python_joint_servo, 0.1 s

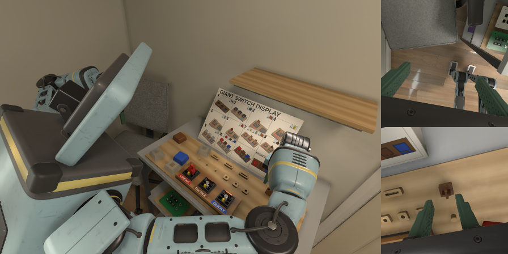R joints 139 55 -101 71 98 -95 15, 594 -453 82, -1 1 -100, 0 -100 -1, 37. L joints 145 71 -89 129 109 -101 61, 384 309 122, 0 0 -100, 0 -100 0, 110. Torso joints 295. Base. Camera 58 -479 658, 61 52 -60, 67 -74 5
right.servo_j([2.433, 0.954, -1.757, 1.231, 1.711, -1.658, 0.267])
right.gripper.move(0.037)
left.servo_j([2.528, 1.232, -1.549, 2.258, 1.898, -1.771, 1.062])
left.gripper.move(0.110)
torso.move(0.295)
base.move(0.000, 0.000, 0.000)

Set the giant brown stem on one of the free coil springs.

right.servo_j([2.428, 0.942, -1.756, 1.199, 1.702, -1.652, 0.248])
